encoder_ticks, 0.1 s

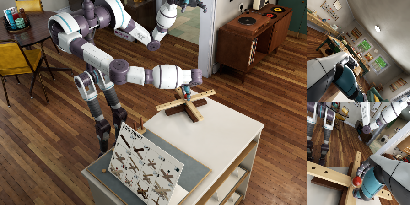R joints 86 -1 -87 47 114 -85 -99, 698 192 116, 2 2 -100, -79 62 0, 43, tips 21 26 154, 34 90 155, 9 90 154. L joints 17 38 47 131 68 -71 79, 519 488 562, 68 -72 -12, -73 -68 -2, 119, tips 21 14 152, 30 -130 154, 6 -130 154. Torso joints 554. Base. Camera 1612 -1044 1329, -54 55 -64, 74 67 -6
3023,2037,1057,2578,3346,1085,925,43,21,26,154,34,90,155,9,90,154,2240,2484,2583,3539,2825,1241,2946,119,21,14,152,30,-130,154,6,-130,154,554,0,0,2048

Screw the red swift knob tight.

3032,1975,1047,2482,3331,982,790,43,21,26,154,34,90,155,9,90,154,2241,2484,2583,3540,2824,1241,2947,119,21,13,152,30,-130,154,6,-130,154,553,0,0,2048
